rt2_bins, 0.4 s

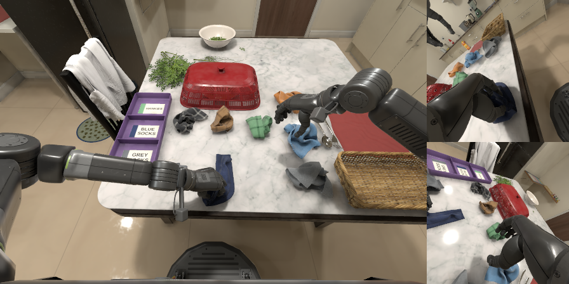R 463 -232 207, 0 0 -100, 82 57 0, 57, tips 15 11 124, 21 82 125, 4 83 125, -13 83 122, -27 85 109. L 316 -1 27, 3 -11 -99, -30 95 -12, 20, tips 15 -28 124, 21 -63 125, 4 -64 125, -13 -64 122, -28 -67 109. Base. Head 0 52. Camera 77 -1 643, 60 0 -80, 0 -100 0

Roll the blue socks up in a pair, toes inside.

0 128 128 128 128 128 128 106 128 128 128 128 128 128 128 128 128 128 128 128 128 128 128 128 127 130 106 121 129 191 128 128 128 128 127 128 128 127 128 128 127 128 128 127 128 128 128 128 128 128
